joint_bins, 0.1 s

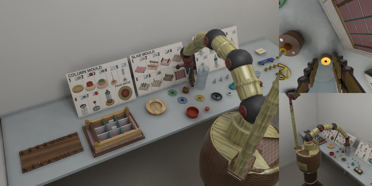R joints 36 60 25 54 -21 48 123, 559 -472 29, -23 -16 -96, 60 -80 0, 35. Torso joints 423. Base. Camera -61 899 1317, 46 -56 -69, -77 -64 0

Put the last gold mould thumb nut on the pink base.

128 128 128 128 128 128 128 0 128 128 128 128
